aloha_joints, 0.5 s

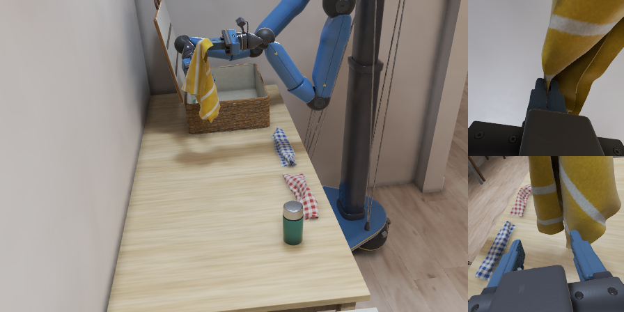R joints -15 43 65 65 -103 -77, 577 118 292, -32 83 -47, 94 35 -1, 66. L joints -5 4 144 -11 -58 -158, 563 214 469, 100 9 1, -8 96 -27, 6. Torso joints 716. Base. Camera 570 1752 926, -5 -86 -52, -99 9 -6
[-0.080, 0.064, 2.511, -0.197, -1.008, -2.760, 0.07, -0.258, 0.743, 1.129, 1.128, -1.802, -1.341, 0.70, 0.716, 0.000, 0.000, 0.000]

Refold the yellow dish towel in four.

[-0.080, 0.064, 2.512, -0.197, -1.007, -2.760, 0.07, -0.281, 0.754, 1.106, 1.126, -1.799, -1.354, 0.70, 0.716, 0.000, 0.000, 0.000]
